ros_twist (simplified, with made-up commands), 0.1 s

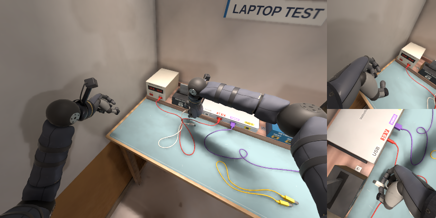R 657 -114 905, 52 43 -74, -31 -71 -63, 0, tips 17 35 106, 19 55 108, 7 45 64, -11 42 56, -22 41 51. L 536 213 1027, 38 -58 -72, -82 -57 1, 16, tips 17 -26 106, 17 -69 108, 6 -44 74, -10 -40 66, -21 -39 60. Base. Camera 133 3 1406, 72 2 -69, 3 -100 0

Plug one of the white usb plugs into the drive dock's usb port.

right_twist: {linear: {x: 0.024, y: 0.060, z: -0.007}, angular: {x: 0.59, y: -0.31, z: 0.07}}
right_gripper: {position: 0.000}
right_thumb: {thumb_x: 0.000, thumb_y: 0.000, thumb_z: 0.000}
right_index: {index_x: 0.000, index_y: 0.000, index_z: 0.000}
right_middle: {middle_x: 0.000, middle_y: 0.000, middle_z: 0.000}
right_ring: {ring_x: 0.000, ring_y: 0.000, ring_z: 0.000}
right_little: {little_x: 0.000, little_y: 0.000, little_z: 0.000}
left_twist: {linear: {x: 0.000, y: 0.000, z: 0.000}, angular: {x: 0.00, y: 0.00, z: 0.00}}
left_gripper: {position: 0.016}
left_thumb: {thumb_x: 0.000, thumb_y: 0.000, thumb_z: 0.000}
left_index: {index_x: 0.000, index_y: 0.000, index_z: 0.000}
left_middle: {middle_x: 0.000, middle_y: 0.000, middle_z: 0.000}
left_ring: {ring_x: 0.000, ring_y: 0.000, ring_z: 0.000}
left_little: {little_x: 0.000, little_y: 0.000, little_z: 0.000}
cmd_vel: {linear: {x: 0.000, y: 0.000}, angular: {z: 0.00}}
